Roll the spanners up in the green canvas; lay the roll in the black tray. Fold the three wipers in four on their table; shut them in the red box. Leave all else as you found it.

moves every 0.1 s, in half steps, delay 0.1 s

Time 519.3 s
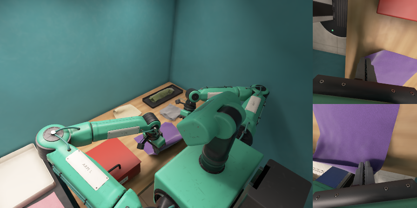C537 R550690436482590460559543569003e652640463 L511691399516599503432509573002e423619352

R509500478494500495500 L509500478495500496500
R511500474494500495500 L511500474495500496500
R511500472494500495500 L511500472495500496500e497498496
R511500472495500493500 L511500472495500496500e499500497
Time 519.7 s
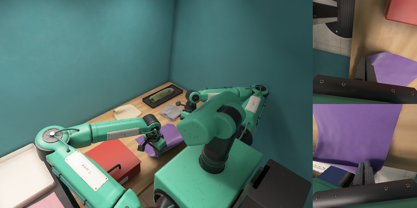C537 R552690432485588456561543567003e652640464 L514691394519598500432513572002e422619352

R510500476495500493500 L510500476495500496500
R506498483495500496500 L506498483
R501492494498500499500 L501492494
R496486500503500504500 L497486501
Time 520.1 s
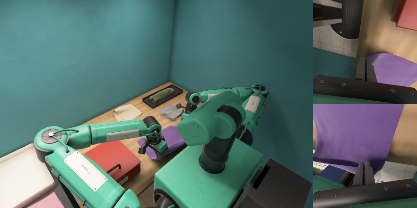C537 R553690429488588453562543566003e652640464 L515691391521598498432516572002e422620351

R490478506506500505500 L490480506502500501500
R488472512506500505500 L486474511504500502500
R484472514506500505500 L485474513
R484476514506500505500 L484476514501500503500
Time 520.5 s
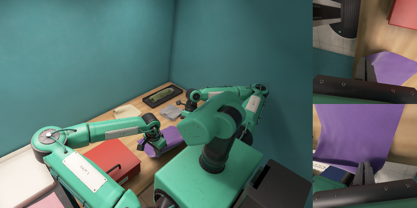C537 R551685431485589457560543567003e651639464 L512686394520598499432515572002e421618349

R481482515506500505500 L480482517503500504500
R479486521505500507500 L479486521505500504500
R475488523505500507500 L475490523
R474490525506500505500 L474490525504500502500
